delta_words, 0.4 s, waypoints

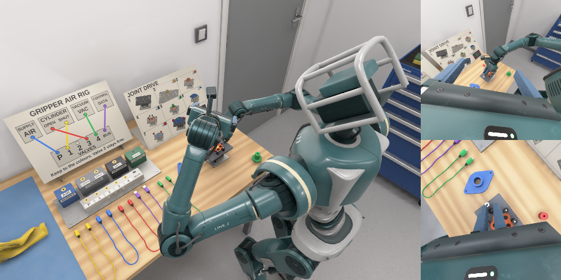R 18 895 858, -52 84 -14, -27 -1 96, 13. L 25 533 639, 16 43 89, 94 21 -27, 110. Base. Camera 1818, 1 71 70, 100 -2 0

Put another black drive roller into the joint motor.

R right 2 down 8 tipaway 0 close 13 L down 1 B499500500
